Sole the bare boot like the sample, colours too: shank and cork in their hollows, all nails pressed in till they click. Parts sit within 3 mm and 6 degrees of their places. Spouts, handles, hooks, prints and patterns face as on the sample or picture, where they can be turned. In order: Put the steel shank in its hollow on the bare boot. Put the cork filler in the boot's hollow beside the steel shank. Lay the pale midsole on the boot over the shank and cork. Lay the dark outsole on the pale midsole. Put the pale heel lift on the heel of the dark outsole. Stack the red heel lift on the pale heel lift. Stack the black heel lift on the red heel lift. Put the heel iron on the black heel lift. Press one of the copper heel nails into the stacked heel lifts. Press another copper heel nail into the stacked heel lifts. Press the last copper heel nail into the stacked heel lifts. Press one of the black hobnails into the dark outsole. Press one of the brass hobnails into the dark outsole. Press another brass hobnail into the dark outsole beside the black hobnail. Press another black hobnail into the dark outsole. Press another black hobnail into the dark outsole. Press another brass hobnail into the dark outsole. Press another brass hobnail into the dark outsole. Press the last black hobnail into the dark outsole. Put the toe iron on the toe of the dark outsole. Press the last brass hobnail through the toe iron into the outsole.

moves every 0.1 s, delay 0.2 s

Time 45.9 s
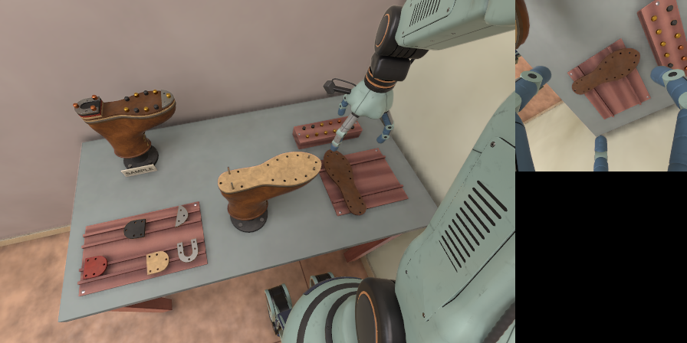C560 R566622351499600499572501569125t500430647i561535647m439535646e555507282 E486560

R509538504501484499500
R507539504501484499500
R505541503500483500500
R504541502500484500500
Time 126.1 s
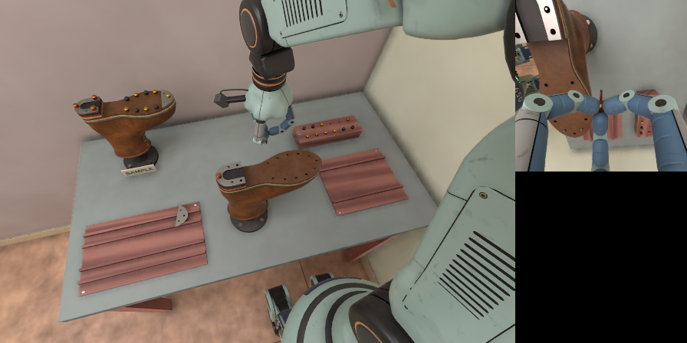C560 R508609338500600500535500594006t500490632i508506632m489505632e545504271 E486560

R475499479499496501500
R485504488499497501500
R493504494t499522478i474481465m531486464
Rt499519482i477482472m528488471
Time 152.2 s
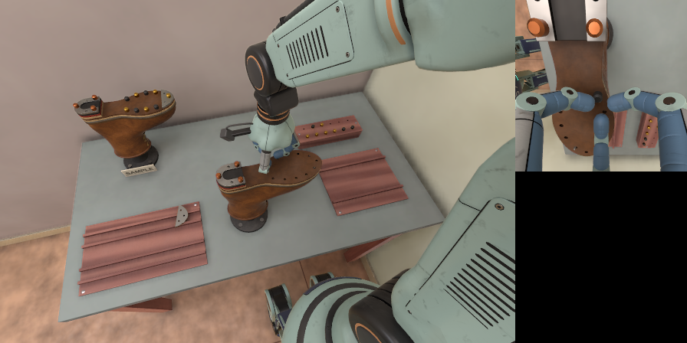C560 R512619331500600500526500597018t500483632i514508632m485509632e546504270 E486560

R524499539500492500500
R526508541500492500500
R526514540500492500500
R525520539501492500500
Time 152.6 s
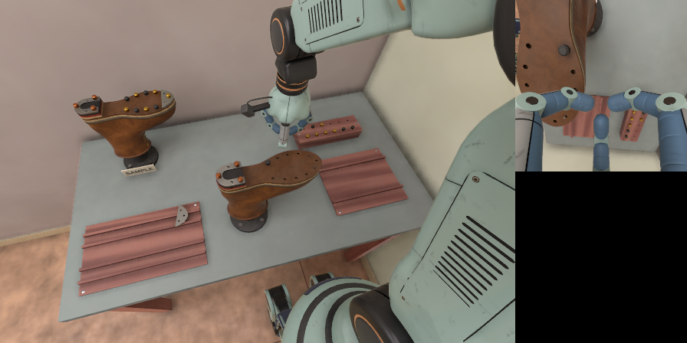C560 R522616346500600500515500599018t500483632i514508632m485509632e546505275 E486560

R523523538501493499500
R523526537501493499500
R522528535501493500500
R522530534501493500500
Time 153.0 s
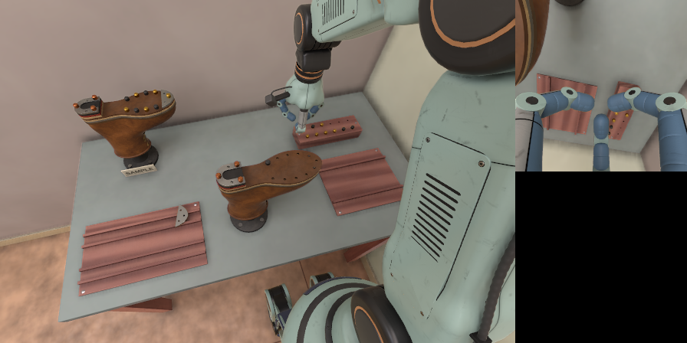C560 R533625363500600499503501600018t500483632i514509632m485509632e546512290 E486560

R521532533501493500500
R519535531501493500500
R518537528501493500500
R515540524501493500500
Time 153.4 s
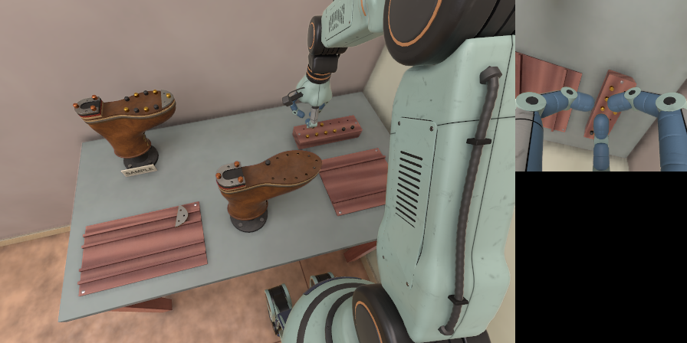C560 R543638378499600499493501600018t500483632i514509632m485509632e548522306 E486560

R513543521501493499500
R509542515501493499500
R506538509501494500500
R503529504501495500500
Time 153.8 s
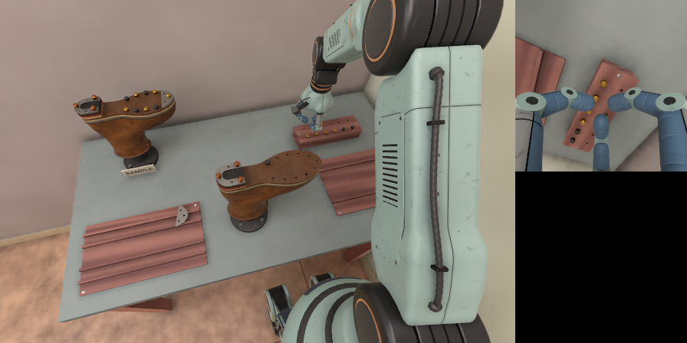C560 R549656388500600499482501598018t500483632i514509632m485509632e550536319 E486560

R501519502501497500500
R500509501
hold
hold
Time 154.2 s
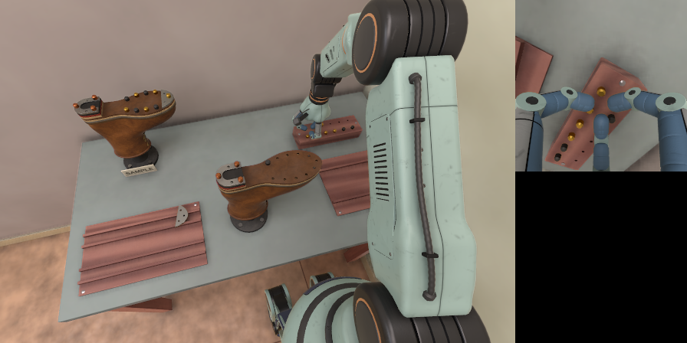C560 R550668389500600500476500597018t500483632i514509632m485509632e551545325 E486560

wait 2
R500506499
R500511499
R499513500
R499512501
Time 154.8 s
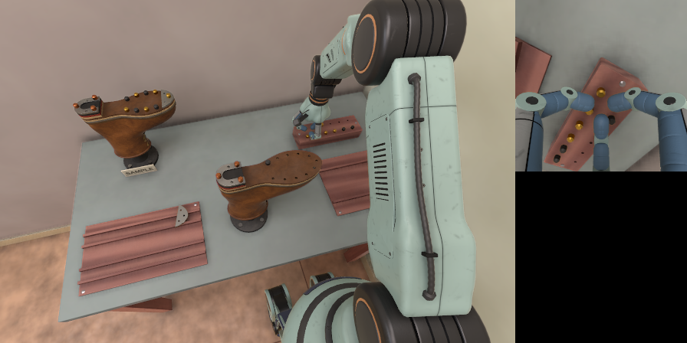C560 R550669389500600500476500597018t500483632i514509632m485509632e551546326 E486560

R500511500
R500509500
R500505500
hold
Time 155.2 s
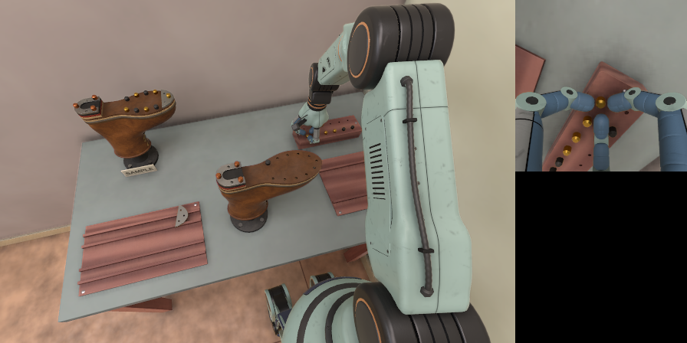C560 R550674389500600500476500597018t500483632i514509632m485509632e551549328 E486560

hold
Rt500505500i496497500m504498500
hold
Rt500505500m504497500
Rt500504500i496498500m504497500
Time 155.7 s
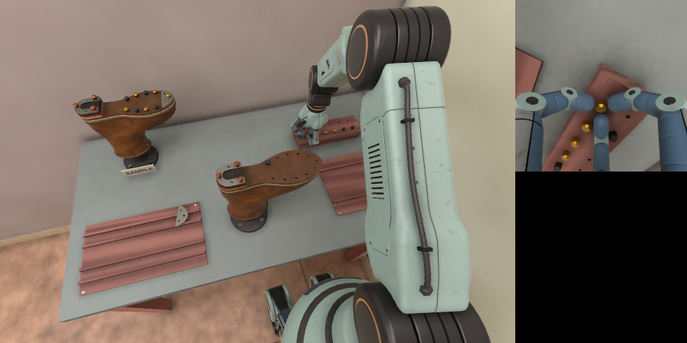C560 R550675389500600500476500597017t500484632i514508632m486509632e551550328 E486560

Rt500499500i500501500m504497500
Rt500504497i493496495m506496495
Rt500514488i481489482m519489482
Rt500519484i476486475m523487475
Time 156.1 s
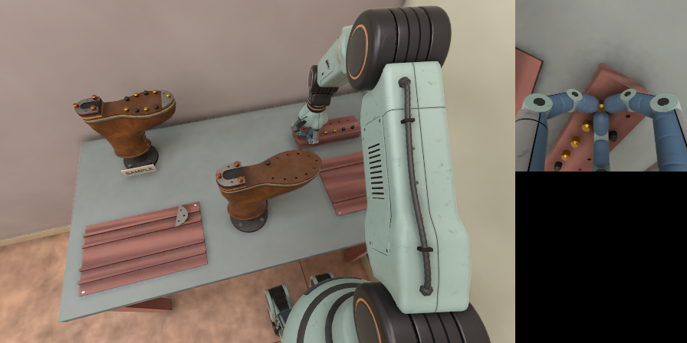C560 R550675389500600500476500597009t500488633i511506633m489506633e551550328 E486560

Ri478486477m522488478
Rt500519485m523488477
Rt500519484i477485476m523488476
Rm524488476
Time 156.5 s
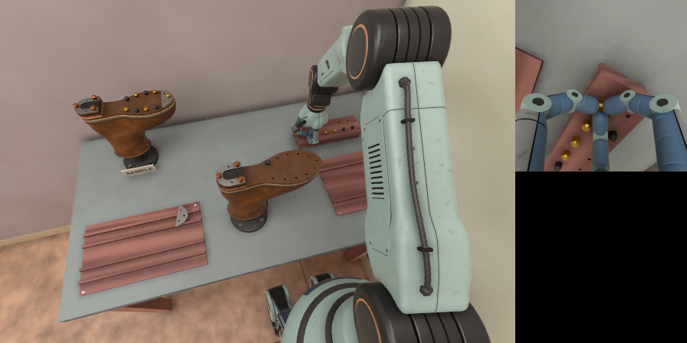C560 R550675389500600500476500597006t500488632i509506631m490505632e551550328 E486560

Rt500520483i477484474m524487474
R500497500m525487474
R500490500t500521482i476483473m525487473
R499481498500501500500i476483472m526487472
R497474493500502500500t500521481i475483471m526487471
R493467486500504500500
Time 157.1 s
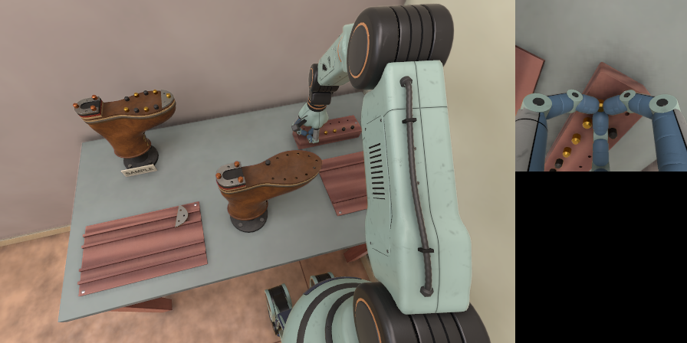C560 R550673389500600500476500597006t500489632i509506632m490505632e551549327 E486560

R490461480499506500500t500522480i475482469m527486470
R487458475499506500500
R485458472499506500500t500523479i474481468m528486468
R485459471499506500500
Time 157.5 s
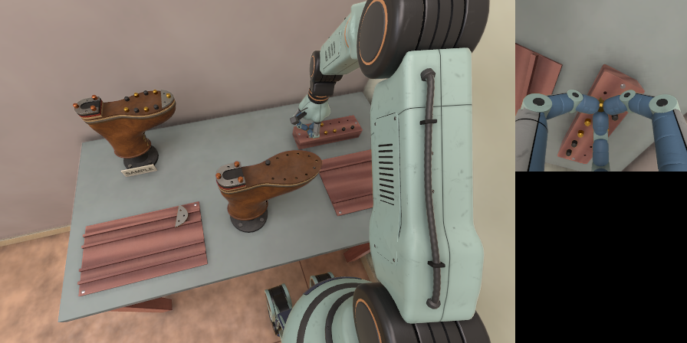C560 R547659384500600500482500598006t500489632i509507632m490505632e550537320 E486560

R485459471500506500500t500523478i473481466m528485466
R485459470499506500500
R485460470499506500500t500524476i473480464m529485464
R484461469499507500500
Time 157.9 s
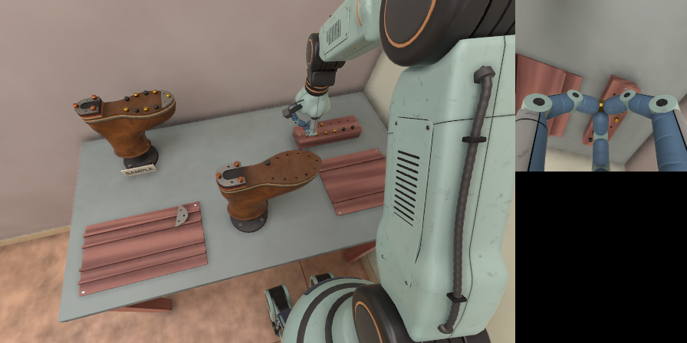C560 R541641372500600501491499600006t500489632i509507632m490505632e547522305 E486560

R483463468499507500500
R483464467499506500500
R482466465499507500500
R481471463499508500500
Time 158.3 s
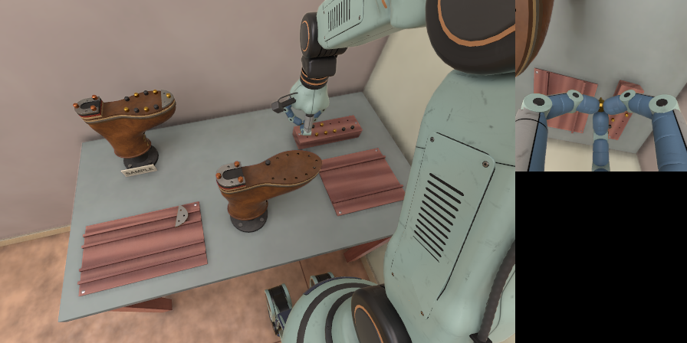C560 R534624358500600501501499600006t500489632i509507632m490505632e547510288 E486560

R479477460499508500500
R477486458499508500500
R477496456499509501500
R479507459499508501500
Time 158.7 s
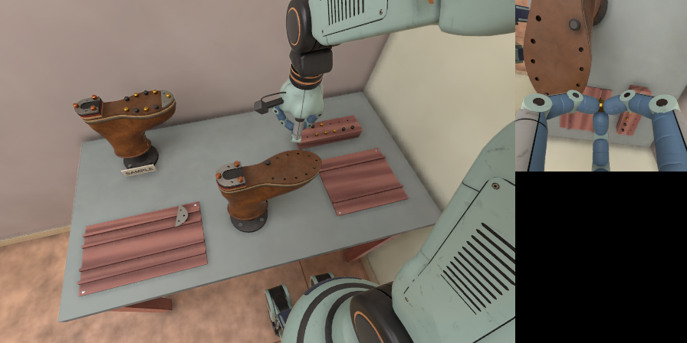C560 R526611342501600501512499599006t500489632i509507632m490505632e549503270 E486560

R481516464499507500500
R485519473499506500500
R491516483
R495510491500502501500
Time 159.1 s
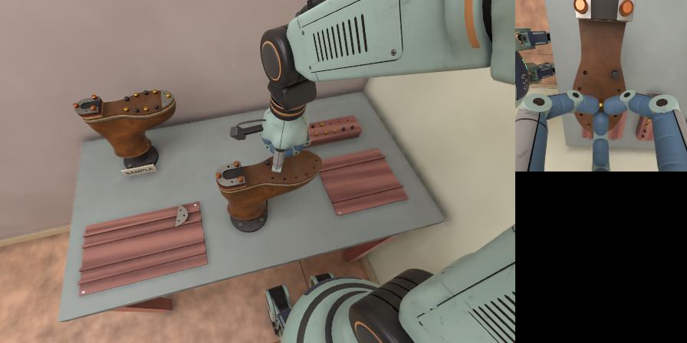C560 R516613324500600500524500597006t500489632i509507632m490505632e551501260 E486560

R498505496
R500501499
Ri474479464
hold
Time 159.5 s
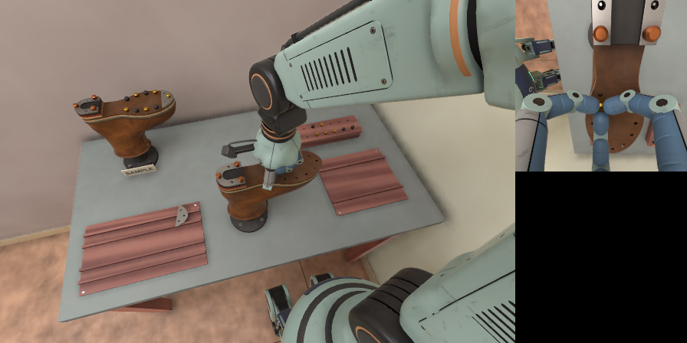C560 R513618319500600500528500596006t500489632i509507632m490505632e551501260 E486560

R500501500
R500503500
R500504500
R500505500
R500506500i474478464m530486465
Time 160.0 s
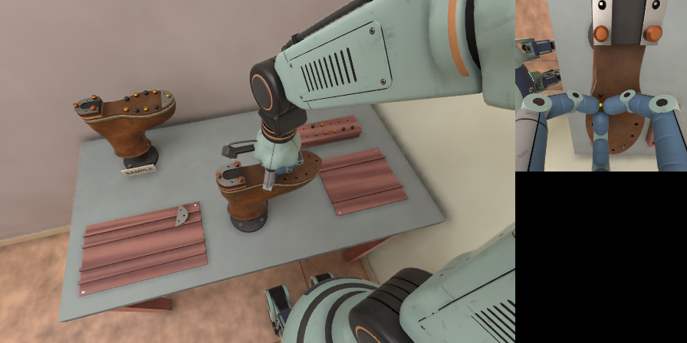C560 R513618319500600500528500596006t500489632i509507632m490505632e551501261 E486560

R500508500
R500508500
R500508500
R500508500
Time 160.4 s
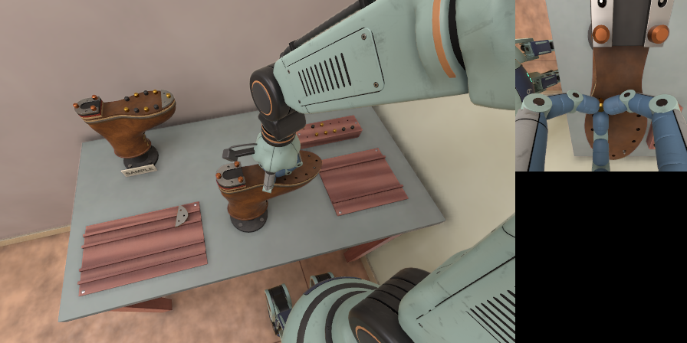C560 R513621319500600500528500596006t500489632i509506632m490505632e550502262 E486560

R500510500
R500511501t500524477i471482464m529484464
hold
hold
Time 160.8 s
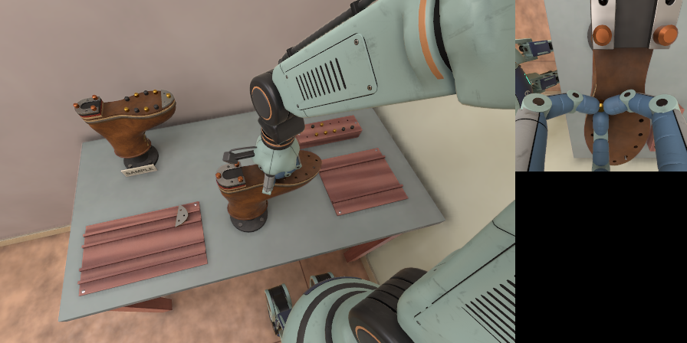C560 R513623319499600501528500596006t500489632i509507632m490505632e549502264 E486560

R500505501t500513490i482489485m518490485
R500500501t500499500i499499500m501500500
R500499501t500498500i501501500m499501500
R500499500t500497500i503502500m497502500
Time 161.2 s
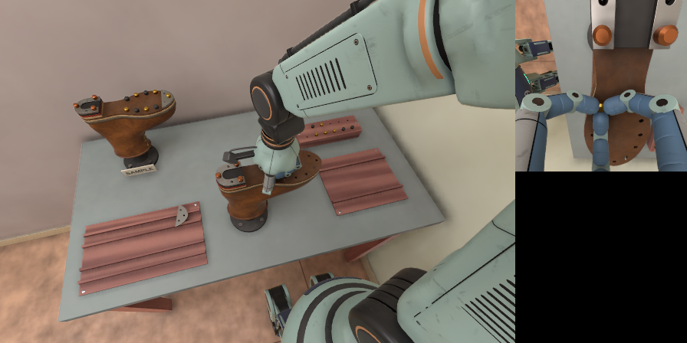C560 R513623319499600500527500596006t500489632i509506632m490505632e549502264 E486560

Rt500498500
hold
Rt500499500i502500500m499501500
hold
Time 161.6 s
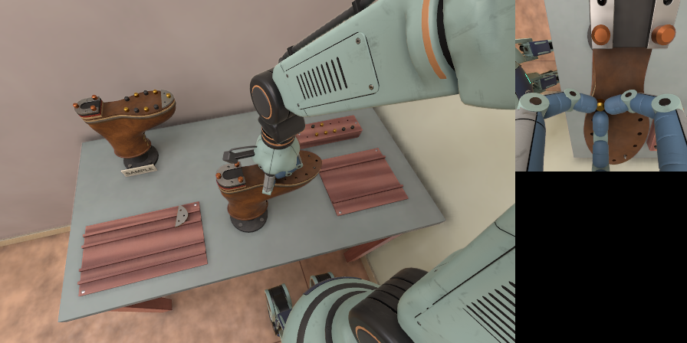C560 R513622319500600500528500596011t500486632i511507632m488506632e549502263 E486560

R501499501t500498501i503501501m498502501
R502494502500499500500
R503488505
R508482514500497500500t500499500
R514479524500495500500
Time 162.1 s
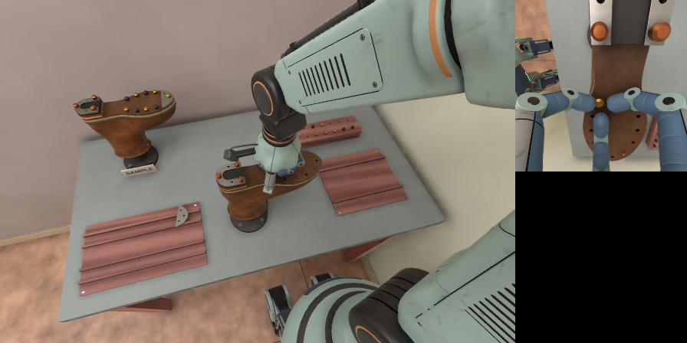C560 R514620319500600500527500596016t500484633i514508633m486508633e550502263 E486560

R520481532500494500500
R523486538500492499500
R525496542500492499500
R526507542500492500500
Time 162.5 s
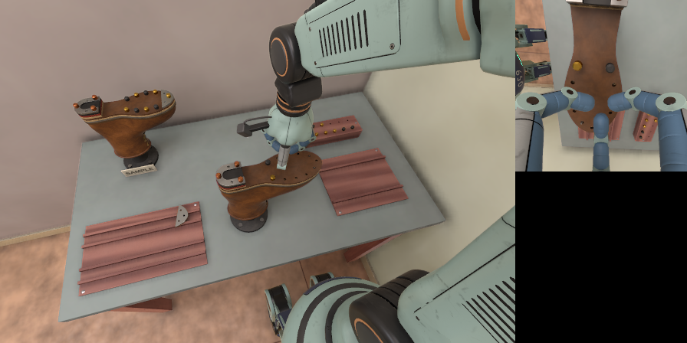C560 R521612331499600500519500598018t500483633i515509633m486508633e550502262 E486560

R525516541500492500500
R523521539501492499500
R522526537501493499500
R522530535501493500500
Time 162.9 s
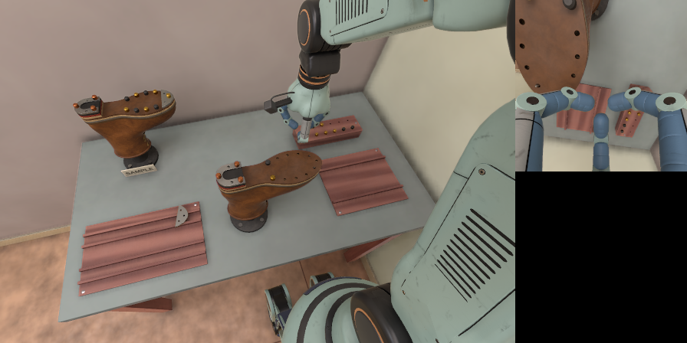C560 R532616349499600499507501600018t500483633i515509633m486508633e548505275 E486560

R520533534501494500500
R519535532501494500500
R519536531501494499500
R519537531501494499500
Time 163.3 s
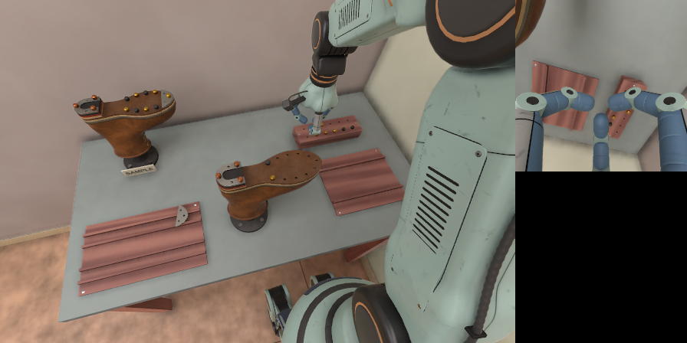C560 R542629364499600499497501600018t500483633i515509633m486508633e548513293 E486560

R519537531501494500500
R518536530501494500500
R517537529501494500500
R517538528501494500500
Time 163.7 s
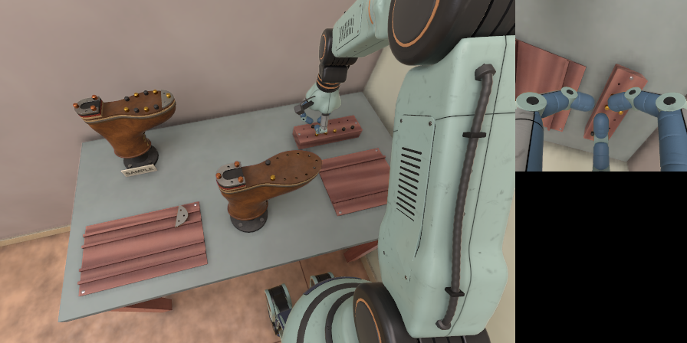C560 R550645377500600499487501599018t500483633i515509633m486508633e551525309 E486560

R515537525501494500500
R512534520501495500500
R507526513501496500500
R503517506
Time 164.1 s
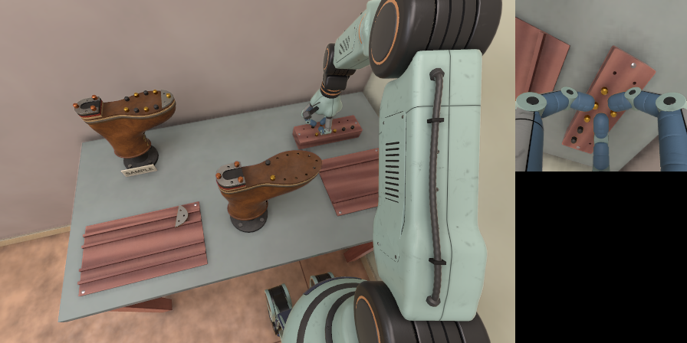C560 R557661389500600499478501598018t500483633i515509633m486508633e554540322 E486560

R501508502
hold
hold
R500506500
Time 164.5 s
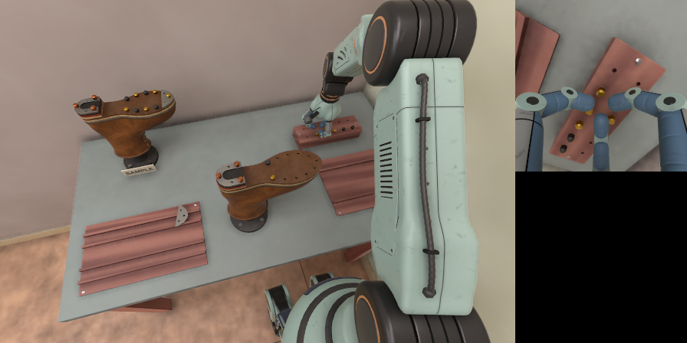C560 R559668392500600500476500597018t500483633i515509633m486508633e555547327 E486560

R500512500
R500513500
R499512499
R499511499
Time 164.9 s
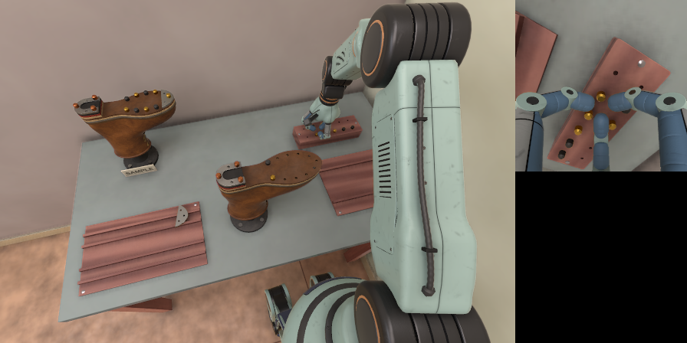C560 R559671392500600500476500597018t500483633i515509633m486508633e555549328 E486560

R500508500
R500504500
R500502500
hold
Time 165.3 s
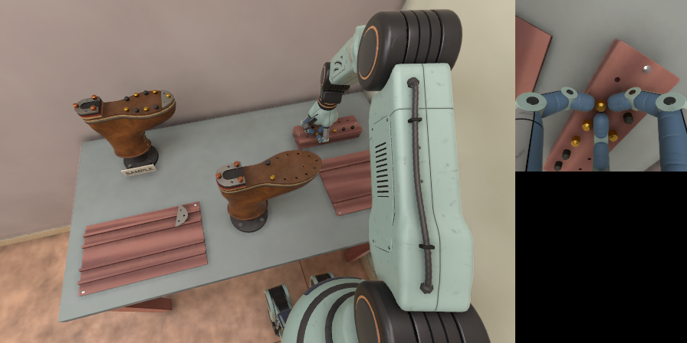C560 R559675391500600500476500597018t500483633i515509633m486508633e555551329 E486560

Rt500505500i496497500m504497500
hold
Rt500505500i495497500m505497500
Rt500505500i495497500m505498500
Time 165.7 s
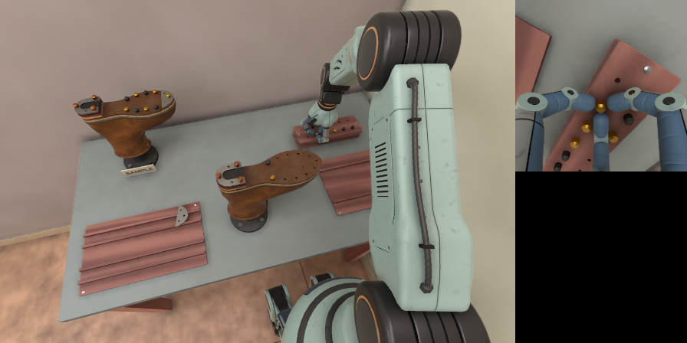C560 R559675392500600500476500597014t500485633i513508633m487507633e555551329 E486560

Rt500504497i493496495m507496495
Rt500514488i481489481m519489481
Rt500522478i472484465m528484465
Rt500524477i471483462m530483462
Rt500523478
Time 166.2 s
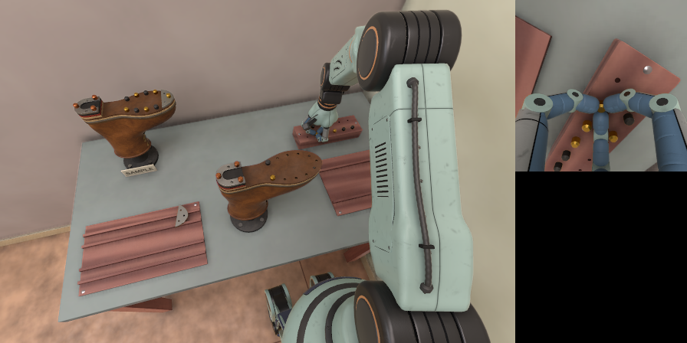C560 R559675391500600500476500597007t500489632i510506632m490505633e555551329 E486560

Ri470483463
hold
hold
R500492500
R500484500
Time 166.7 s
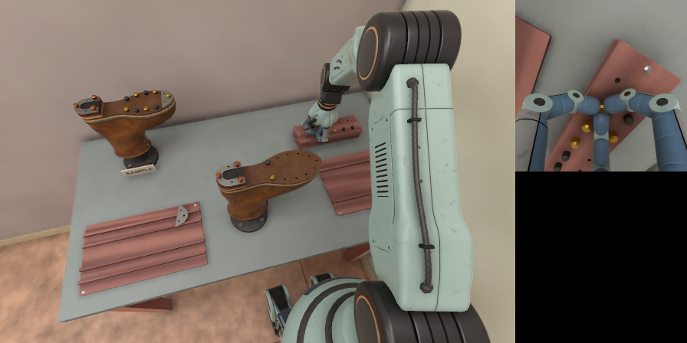C560 R559675391500600500476500597006t500490632i510506632m490506632e555551329 E486560

R499476499500501500500
R498469496500504500500
R494462491500506500500
R490457486499507500500
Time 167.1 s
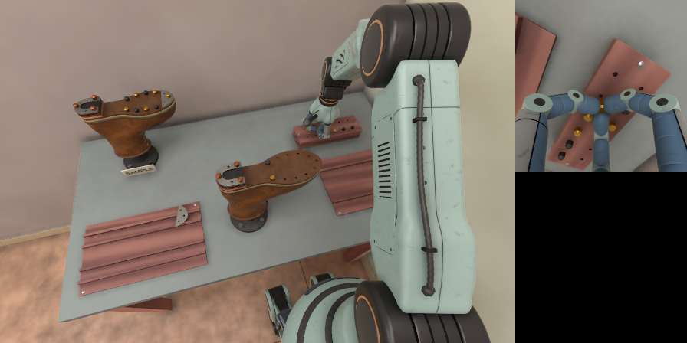C560 R558669391500600500477500597006t500490632i510506632m490506632e555547327 E486560

R486457480499508500500
R482459476500508500500
R480462472500508500500
R478465469499508500500
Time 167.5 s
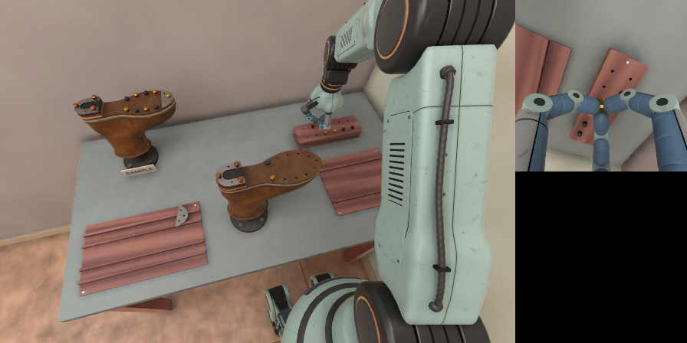C560 R554651385500600500487500599006t500490632i510506632m490506632e553534317 E486560

R477468467499508500500
R476471466499507500500
R475472465499507500500
R475474465499507500500
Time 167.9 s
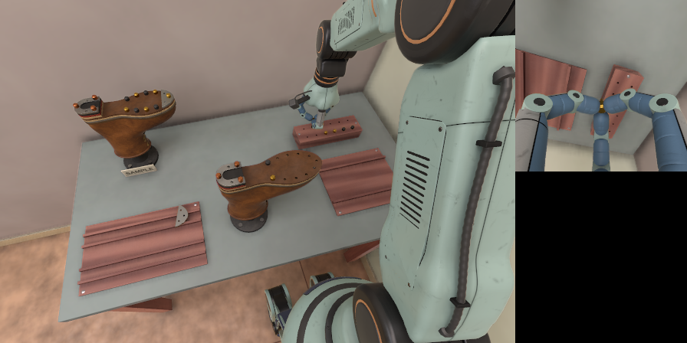C560 R544634370500600501501499600006t500490632i510506632m490506632e548517298 E486560

R474476464499507500500
R473478463499508500500
R473479461499508500500
R473482461499508500500
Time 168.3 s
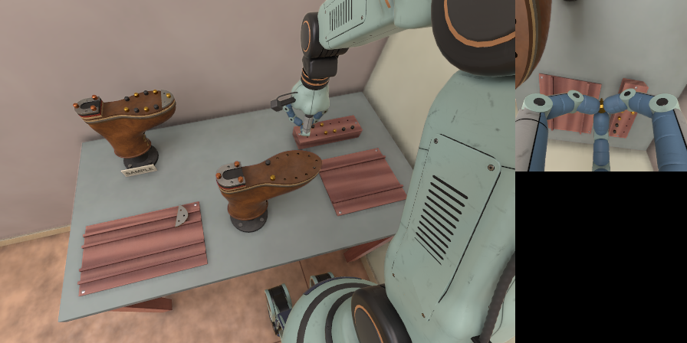C560 R534624357500600501510499600006t500490632i510506632m490506632e547510287 E486560

R474489464499507501500
R477496468499507501500
R483502477499505500500
R489505486499503500500
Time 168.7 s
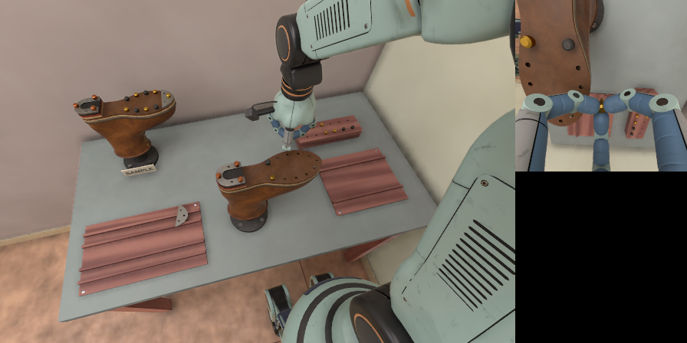C560 R521616338500600500523500597006t500490632i510506632m490506632e547504270 E486560

R495505494
hold
R500500500
hold
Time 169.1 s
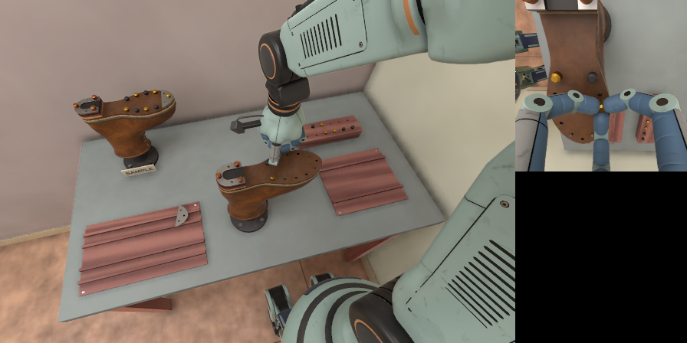C560 R517618333500600500527500596006t500490632i510506632m490506632e547504269 E486560

R500500500
R500502499
R501503499
R501503499
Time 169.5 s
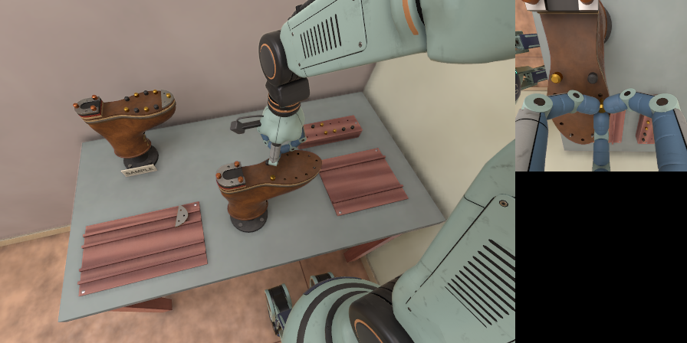C560 R517618333500600500527500596006t500490632i510506632m491506632e547504269 E486560

R500504499
R500505500
R500505500
R500507500
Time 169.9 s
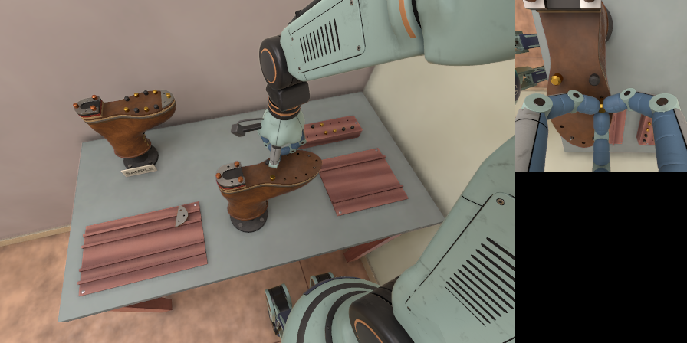C560 R517619332500600499527500596006t500490632i511506632m491506632e547504270 E486560

R500508500i468485461m527482463
R500508500
R500507500
R500508500
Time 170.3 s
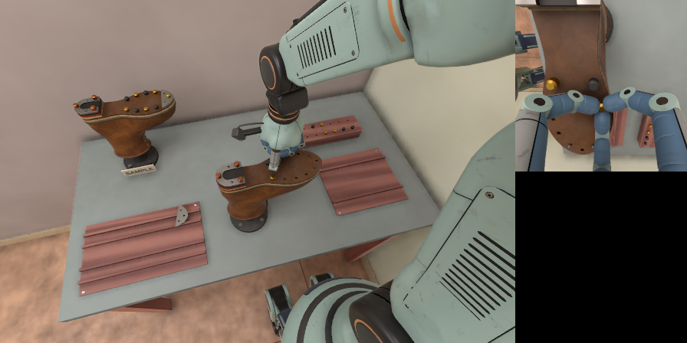C560 R517623332500600499527501596006t500489632i512505633m492506632e546504272 E486560

R500510500
R500510500500501500500t500523478i469484463
hold
hold
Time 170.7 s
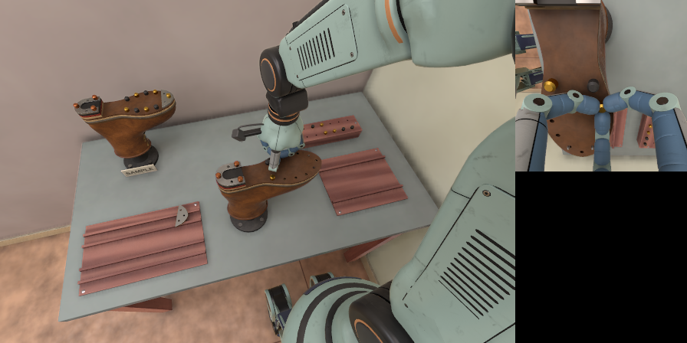C560 R517623333500600500527500596007t500489631i512505632m492506632e546504273 E486560

R499504500t500518484i474487474m523485474
R499500500t500507495i489494493m510494493
R499499500t500499500i500500501m499500500
R499498500t500497500i502502500m498502500
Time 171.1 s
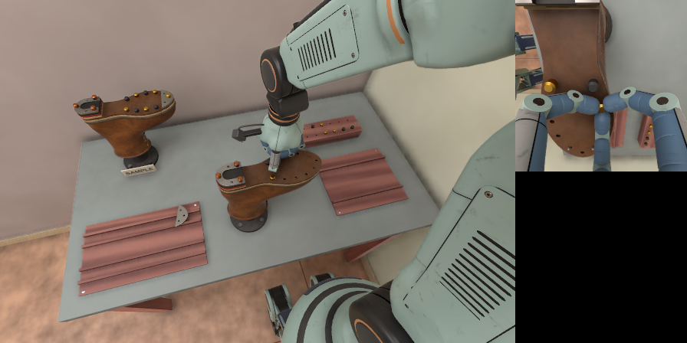C560 R517623332500600500528500596006t500489632i512505632m492506632e546504272 E486560

Rt500496500i503502500m497502500
hold
Rt500499500i501500500
Ri500501500m498500500
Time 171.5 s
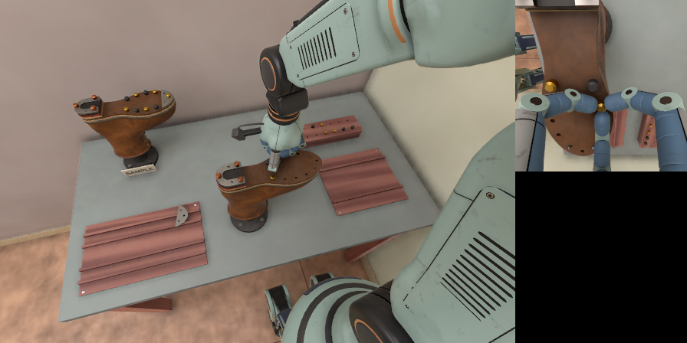C560 R517622332500600500528500596012t500486632i513506632m490508632e546504272 E486560

R501499500t500498500i501502500m497501500
R502494502t500498501
R503489506500501500500
R508486516500503500500m498500500
R515487526500506500500
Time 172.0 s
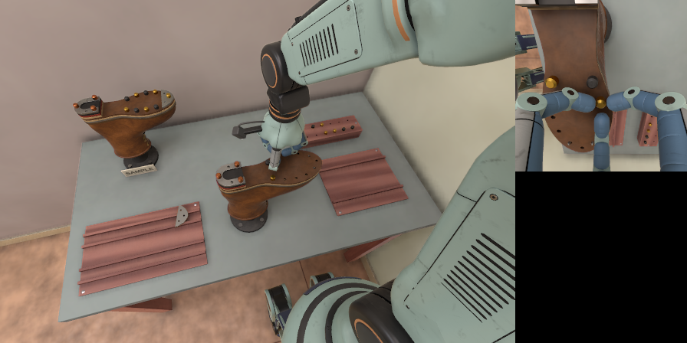C560 R517621333500600500528500596017t500484632i515508633m487509632e546504271 E486560

R520495535500508500500
R523504541500508500500
R523513542500508499500
R523519541500508499500
